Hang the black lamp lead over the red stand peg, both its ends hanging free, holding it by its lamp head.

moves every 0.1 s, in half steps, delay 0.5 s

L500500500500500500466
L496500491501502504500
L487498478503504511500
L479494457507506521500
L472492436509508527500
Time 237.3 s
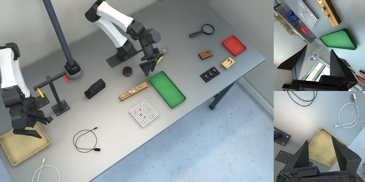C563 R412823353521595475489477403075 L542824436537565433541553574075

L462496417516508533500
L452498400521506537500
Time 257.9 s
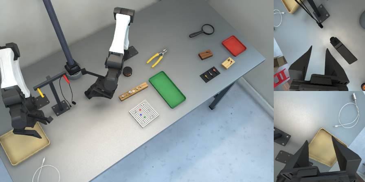C563 R412823353521595475489477403075 L468821405458588477514532594045

hold
hold
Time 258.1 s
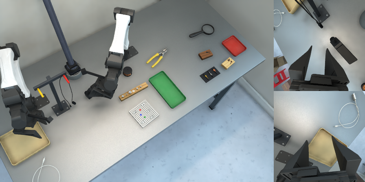C563 R412823353521595475489477403075 L468821405458588477514532594045

done
